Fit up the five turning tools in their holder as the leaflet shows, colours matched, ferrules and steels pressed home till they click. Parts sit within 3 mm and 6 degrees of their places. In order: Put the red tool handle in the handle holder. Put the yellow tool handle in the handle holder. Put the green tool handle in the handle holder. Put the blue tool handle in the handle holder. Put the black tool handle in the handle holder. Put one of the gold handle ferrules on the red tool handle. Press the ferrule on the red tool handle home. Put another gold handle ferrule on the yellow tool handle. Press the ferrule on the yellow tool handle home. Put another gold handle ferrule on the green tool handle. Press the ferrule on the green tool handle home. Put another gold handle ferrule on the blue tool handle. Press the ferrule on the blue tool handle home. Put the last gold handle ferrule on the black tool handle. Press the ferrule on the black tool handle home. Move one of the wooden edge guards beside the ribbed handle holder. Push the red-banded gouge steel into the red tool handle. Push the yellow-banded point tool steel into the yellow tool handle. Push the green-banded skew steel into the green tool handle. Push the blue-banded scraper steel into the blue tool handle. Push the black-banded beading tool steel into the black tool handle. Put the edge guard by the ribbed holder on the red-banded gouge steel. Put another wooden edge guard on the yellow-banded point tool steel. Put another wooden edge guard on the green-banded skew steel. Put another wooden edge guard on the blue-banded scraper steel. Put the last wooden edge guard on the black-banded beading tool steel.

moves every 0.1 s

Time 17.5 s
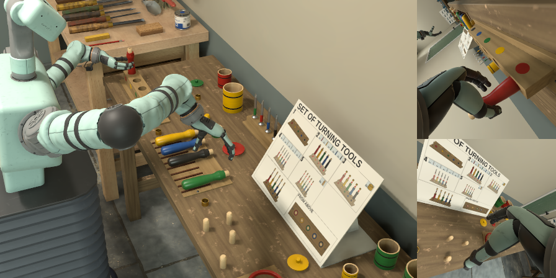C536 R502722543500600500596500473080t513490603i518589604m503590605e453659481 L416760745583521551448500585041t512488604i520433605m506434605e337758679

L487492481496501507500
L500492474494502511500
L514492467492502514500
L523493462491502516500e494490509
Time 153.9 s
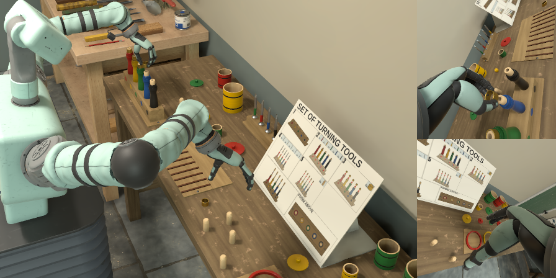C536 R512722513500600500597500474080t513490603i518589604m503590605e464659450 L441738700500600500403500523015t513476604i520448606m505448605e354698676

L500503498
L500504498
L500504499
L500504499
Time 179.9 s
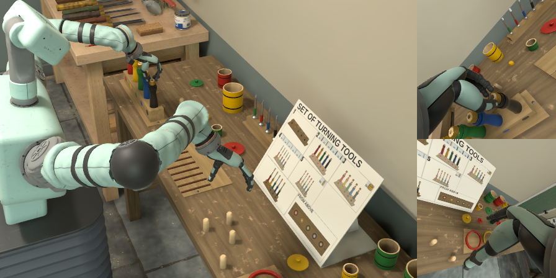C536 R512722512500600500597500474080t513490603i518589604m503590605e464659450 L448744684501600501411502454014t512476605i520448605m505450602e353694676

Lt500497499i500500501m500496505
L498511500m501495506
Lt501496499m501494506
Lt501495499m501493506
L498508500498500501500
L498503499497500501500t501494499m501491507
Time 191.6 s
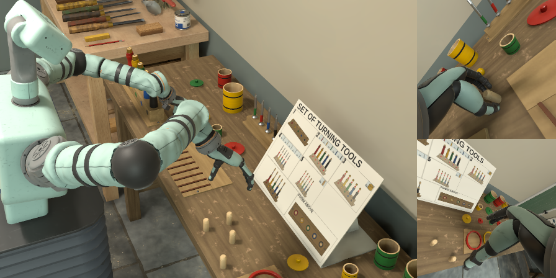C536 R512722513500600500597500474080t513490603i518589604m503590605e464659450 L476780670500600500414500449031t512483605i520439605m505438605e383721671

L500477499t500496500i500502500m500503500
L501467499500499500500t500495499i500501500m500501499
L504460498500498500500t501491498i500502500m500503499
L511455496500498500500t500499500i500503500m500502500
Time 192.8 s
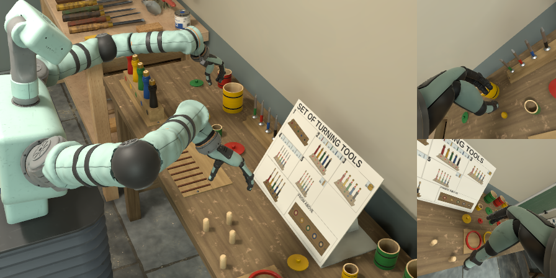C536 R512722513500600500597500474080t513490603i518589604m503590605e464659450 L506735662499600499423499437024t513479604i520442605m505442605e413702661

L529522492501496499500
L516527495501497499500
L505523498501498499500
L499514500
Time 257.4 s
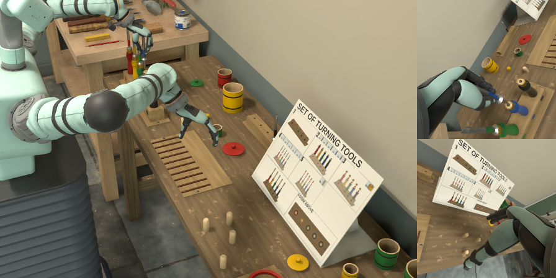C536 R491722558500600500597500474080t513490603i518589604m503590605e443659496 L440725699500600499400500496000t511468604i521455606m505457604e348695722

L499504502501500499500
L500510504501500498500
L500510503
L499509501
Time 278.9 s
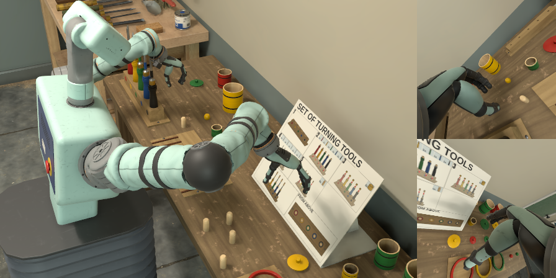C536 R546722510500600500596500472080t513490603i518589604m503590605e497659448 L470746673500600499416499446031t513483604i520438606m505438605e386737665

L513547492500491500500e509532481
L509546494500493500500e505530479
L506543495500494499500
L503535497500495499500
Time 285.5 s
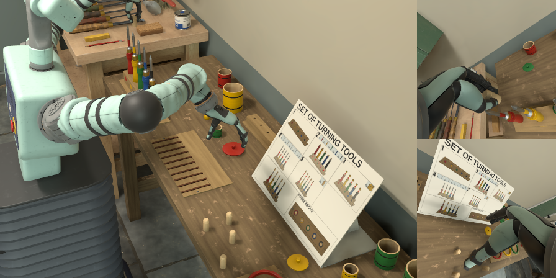C536 R509721559500600500596500473080t513490603i518589604m503590605e461659496 L427711741500600500435500424010t513474604i520451605m506450605e352710722

B492531500
B495519500
B498508500
hold
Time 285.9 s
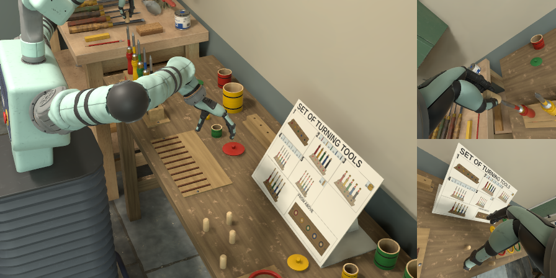C536 R503721567500600500596500473080t513490603i518589604m503590605e455659503 L421711748500600500435500424010t513474604i520451605m506450605e346710730

hold
hold
hold
hold
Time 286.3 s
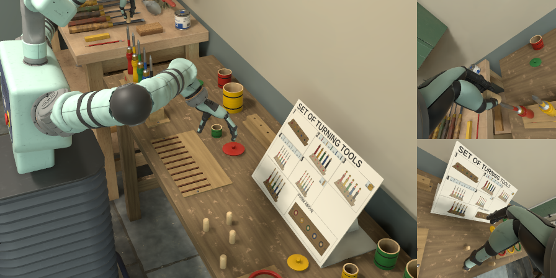C536 R504722566500600500596500473080t513490603i518589604m503590605e455659504 L422710747500600500435500424010t513474604i520451605m506450605e346710729

hold
hold
hold
hold
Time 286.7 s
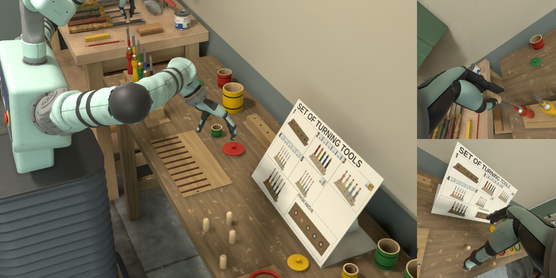C536 R504722566500600500596500473080t513490603i518589604m503590605e455659504 L421710748500600500435500424010t513474604i520451605m506450605e346710730

hold
hold
hold
hold
L499499499
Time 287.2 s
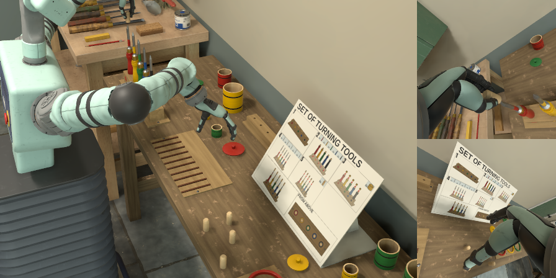C536 R504722566500600500596500473080t513490603i518589604m503590605e455659504 L421710748500600500435500424010t513474604i520451605m506450605e346710729

L498501500
L497502500
L497503500
L497503501
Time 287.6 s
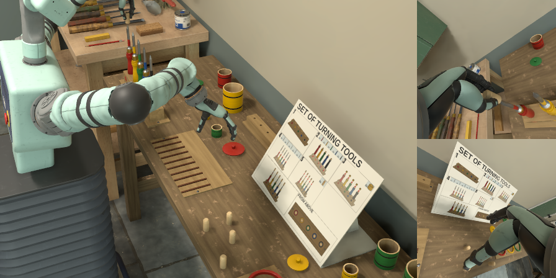C536 R504722566500600500596500473080t513490603i518589604m503590605e455659504 L421712748500600500435500424010t513474604i520451605m506450605e346712729

L498503500
L499503499
L499503499
L499502499
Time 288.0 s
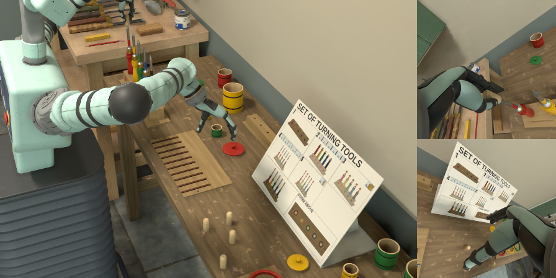C536 R504722566500600500596500473080t513490603i518589604m503590605e455659504 L420714748500600500435500424010t513474604i520451605m506450605e345714729

L499502499
L498503499
L498503499
L499502499
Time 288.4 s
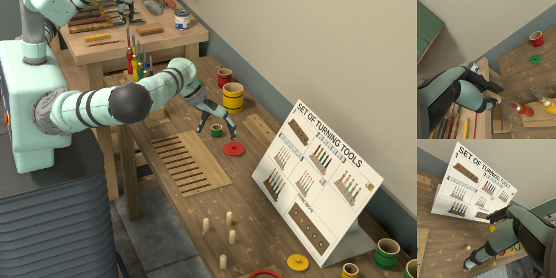C536 R504722566500600500596500473080t513490603i518589604m503590605e455659504 L420716748500600500435500424010t513474604i520451605m506450605e345715728

hold
hold
hold
L499503498
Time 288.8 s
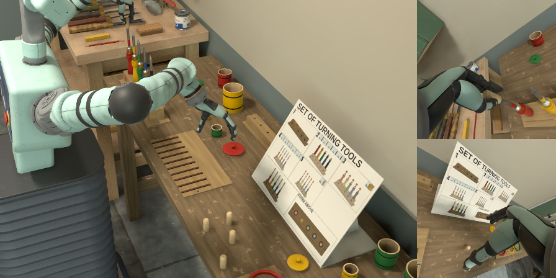C536 R504722566500600500596500473080t513490603i518589604m503590605e455659504 L420716748500600500435500424010t513474604i520451605m506450605e345716728

L499507498
L499509499e502513497
L499509499e503513497
L499507499
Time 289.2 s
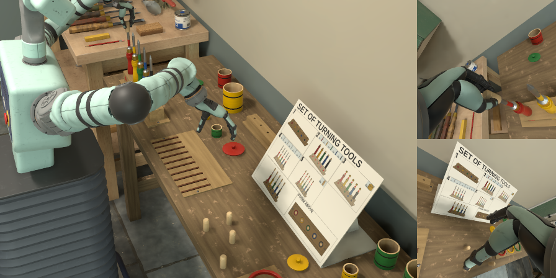C536 R504722566500600500596500473080t513490603i518589604m503590605e455659504 L420721748500600500435500424010t513474604i520451605m506450605e345720727

L499504499t500491498i499505499m500504499
L499501499t500497499i500502499m500501499
Lt500501500i500499500m500499500
Lt500501500i500499500m500499500
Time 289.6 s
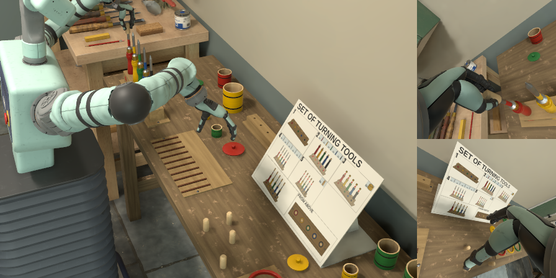C536 R504722566500600500596500473080t513490603i518589604m503590605e455659504 L420722748500600500435500424013t513475605i521450606m506449605e345722727

Lt500502500i500498500m500498500
Lt500502500i500497500m500497500
Lt500506500i500492500m500493500
Lt500508500i499489500m500490500
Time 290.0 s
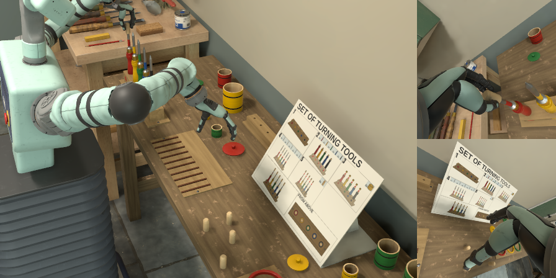C536 R504722566500600500596500473080t513490603i518589604m503590605e455659504 L420722748500600500435500424021t513479605i521445606m506445605e345722727

Lt500506500m500492500
Lt500503500
hold
hold
L499497499
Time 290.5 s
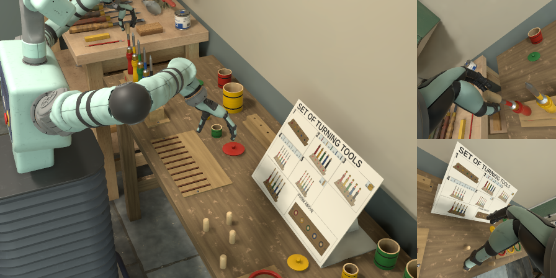C536 R504722566500600500596500473080t513490603i518589604m503590605e455659504 L420722748500600500435500424032t513483605i520438606m506438605e345722727

L499491499
L499484499
L499482499
L499483499
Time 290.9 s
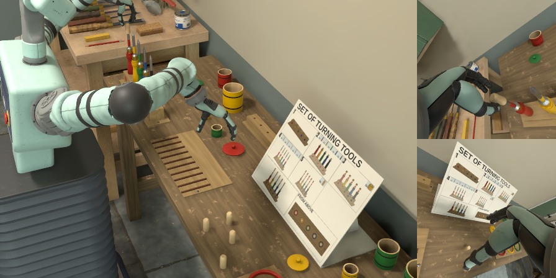C536 R504722566500600500596500473080t513490603i518589604m503590605e455659504 L420716748500600500435500424032t513483605i520438606m506438605e345716728

L499489499
hold
hold
hold
L501499498
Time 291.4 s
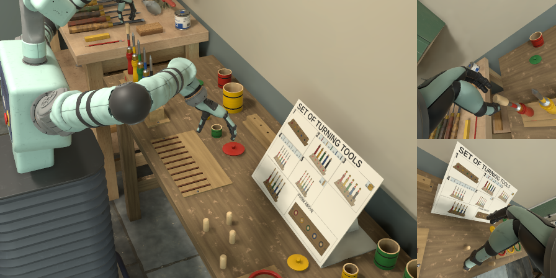C536 R504722566500600500596500473080t513490603i518589604m503590605e455659504 L420715748500600500435500424032t513483605i520438606m506438605e345714729

L506500494499502499500e508505500
L516502487496504497500e515507501
L529504478494507496500e523508501
L541504467492511494500e532509500
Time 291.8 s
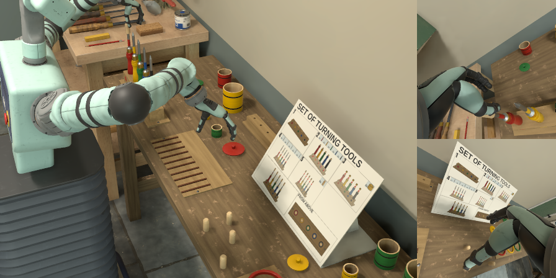C536 R504722566500600500596500473080t513490603i518589604m503590605e455659504 L430717741504600493429498430032t513483605i520438606m506438605e350716729

L551501454491514493500e540508499
L559497439491517492500e550506497
L563490424491521492500
L562484409491524493500
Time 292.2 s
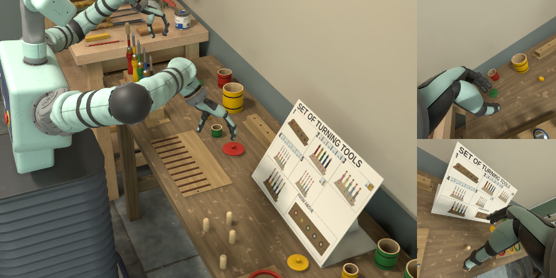C536 R504722566500600500596500473080t513490603i518589604m503590605e455659504 L457715711509597478412497453032t513483605i520438606m506438605e372717728

L556479396493526493500e567486482
L545475387497527494500e566475477
L531474382500527495500e564468471
L517478383503527497500e559462465
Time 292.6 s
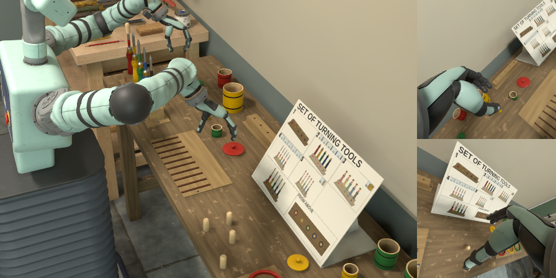C536 R504722566500600500596500473080t513490603i518589604m503590605e455659504 L474706662504596473400501491032t513483605i520438606m506438605e401706718

L504484391506525498500e550458461
L494491403509521498500e540457460
L487498418510518498500e531458460
L484503435511515498500e522464464
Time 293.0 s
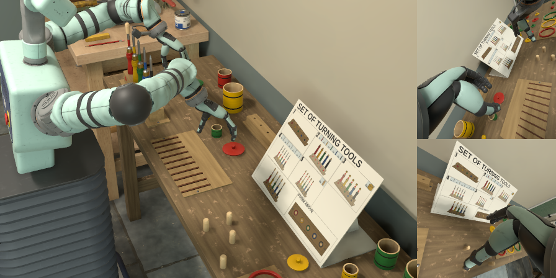C536 R504722565500600500596500473080t513490603i518589604m503590605e455659504 L472704622499599488402502521032t513483605i520438606m506438605e419686700

L485505451510512498500e515468467
L487506466508508499500e509475475
L491504479505505499500e505484483
L495502490503503499500
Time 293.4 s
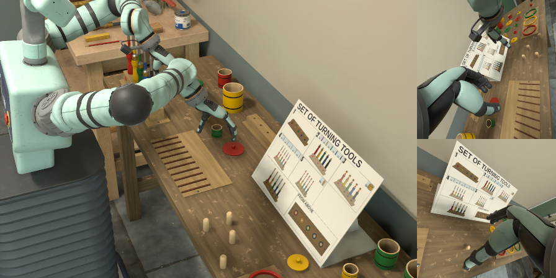C536 R504722565500600500596500473080t513490603i518589604m503590605e455659504 L468706609500600500405500532032t513483605i520438606m506438605e424674688

L497500497501501500500
hold
L498498501
hold
hold
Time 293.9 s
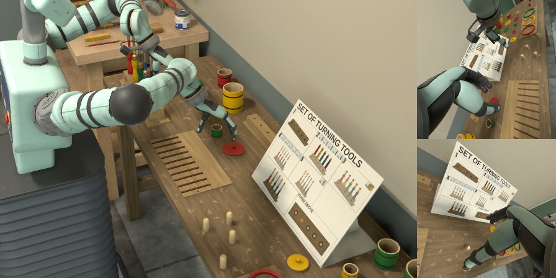C536 R504722565500600500596500473080t513490603i518589604m503590605e455659504 L467707609500600500405500532032t513483605i520438606m506438605e424674687

hold
L498498502
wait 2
L498499501
hold
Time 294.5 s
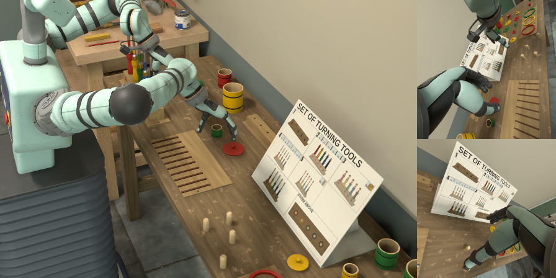C536 R504722565500600500596500473080t513490603i518589604m503590605e455659504 L467707609500600500405500532032t513483605i520438606m506438605e424674688

hold
B500496500
B500488500
B499477500
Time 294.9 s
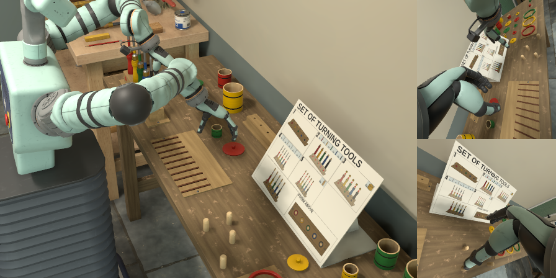C536 R505721564500600500596500473080t513490603i518589604m503590605e456659501 L468706608500600500405500532032t513483605i520438606m506438605e425674686

B499465501
B499455501
B498448500
B498442500
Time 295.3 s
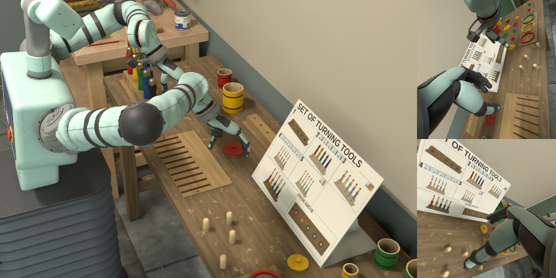C536 R512722546500600500596500473080t513490603i518589604m503590605e463659484 L475707590500600500405500532032t513483605i520438606m506438605e432674668

B498438501
B498436501
B499436501
B499438501
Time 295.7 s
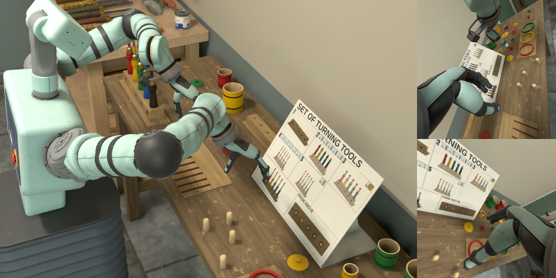C536 R524722517500600500596500474080t513490603i518589604m503590605e474659458 L486707561500600500405500532032t513483605i520438606m506438605e442674642

B498443500
B498449500
B499457500
B499467500
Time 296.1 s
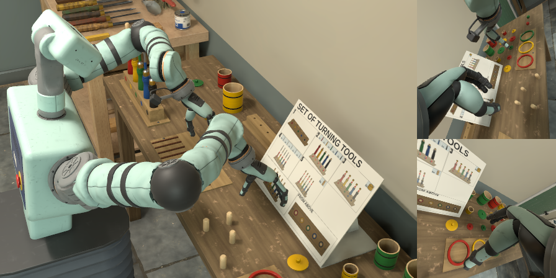C536 R532722497500600501596500474080t513490603i518589604m503590605e482659437 L494707540500600501405500532032t513483605i520438606m506438605e450674622

B499477501
B500488501
hold
hold
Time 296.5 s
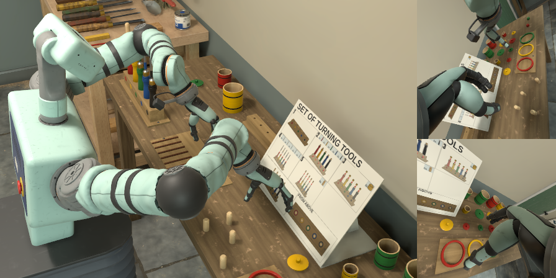C536 R533722494500600500596500474080t513490603i518589604m503590605e485659432 L496707537500600500405500532032t513483605i520438606m506438605e452674616

hold
hold
hold
hold
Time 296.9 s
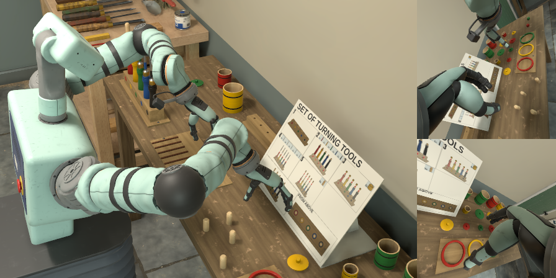C536 R533722493500600500596500474080t513490603i518589604m503590605e485659431 L496707537500600500405500532032t513483605i520438606m506438605e452674615

hold
hold
hold
L498500501
